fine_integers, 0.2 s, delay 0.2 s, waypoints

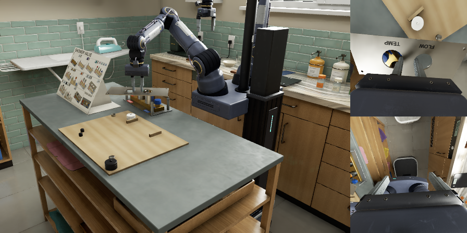R 348 -80 367, 0 0 -100, 0 -100 0, 110. L 228 503 129, 0 0 -100, 67 74 0, 28. Base. Camera -947 1272 563, 70 -60 -38, -65 -76 1
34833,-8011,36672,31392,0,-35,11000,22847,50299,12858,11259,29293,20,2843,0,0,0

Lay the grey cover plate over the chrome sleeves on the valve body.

34866,-8071,36646,31407,-1,-16,11000,26763,45645,13858,18205,25484,-48,620,53,12,1
